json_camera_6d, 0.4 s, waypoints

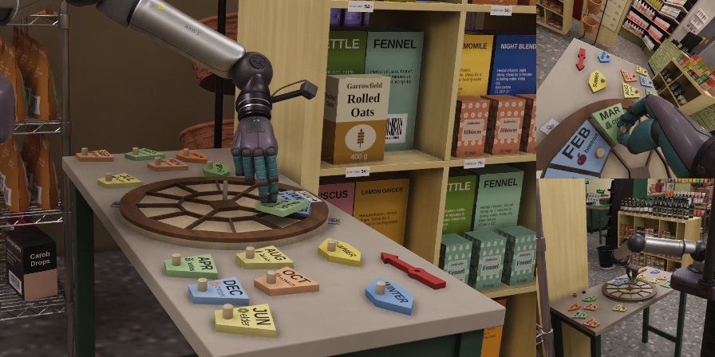R 0 27 1356, 8 98 17, -1 17 -98, 5, tips 15 34 124, 24 54 126, 6 54 125, -10 43 56, -22 42 51. Base. Camera 437, 5 -96 -26
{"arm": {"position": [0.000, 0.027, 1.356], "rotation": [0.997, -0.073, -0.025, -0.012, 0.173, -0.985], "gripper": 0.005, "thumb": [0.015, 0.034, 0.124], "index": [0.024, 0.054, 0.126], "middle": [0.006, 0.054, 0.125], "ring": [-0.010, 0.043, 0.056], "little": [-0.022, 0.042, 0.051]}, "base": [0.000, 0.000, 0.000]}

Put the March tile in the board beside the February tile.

{"arm": {"position": [0.000, 0.031, 1.356], "rotation": [0.997, -0.072, -0.024, -0.011, 0.176, -0.984], "gripper": 0.000, "thumb": [0.016, 0.045, 0.121], "index": [0.023, 0.048, 0.124], "middle": [0.006, 0.048, 0.123], "ring": [-0.010, 0.043, 0.056], "little": [-0.021, 0.041, 0.051]}, "base": [0.000, 0.000, 0.000]}
